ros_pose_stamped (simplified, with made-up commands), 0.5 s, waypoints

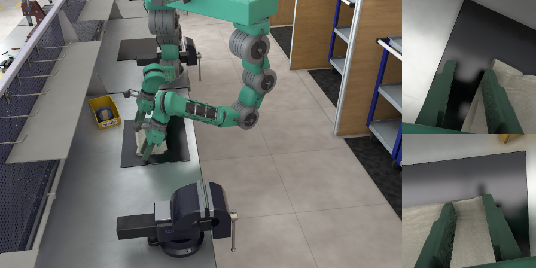R 308 -118 14, 34 -21 -92, -54 -84 0, 34. L 437 72 16, 39 -25 -89, -54 -84 0, 34. Base. Camera 1151 1065 922, -60 -57 -56, -67 74 -4
right_pose: {position: {x: 0.3084, y: -0.1180, z: 0.0140}, orientation: {x: 0.940, y: -0.274, z: 0.197, w: 0.056}}
right_gripper: {position: 0.0336}
left_pose: {position: {x: 0.4368, y: 0.0724, z: 0.0162}, orientation: {x: 0.931, y: -0.275, z: 0.230, w: 0.067}}
left_gripper: {position: 0.0338}
base: {forward: 0.0000, left: 0.0000, turn_left: 0.000}

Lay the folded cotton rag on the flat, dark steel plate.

right_pose: {position: {x: 0.2690, y: -0.0863, z: 0.0981}, orientation: {x: 0.939, y: -0.276, z: 0.197, w: 0.056}}
right_gripper: {position: 0.0496}
left_pose: {position: {x: 0.3925, y: 0.0964, z: 0.1003}, orientation: {x: 0.931, y: -0.274, z: 0.230, w: 0.067}}
left_gripper: {position: 0.0498}
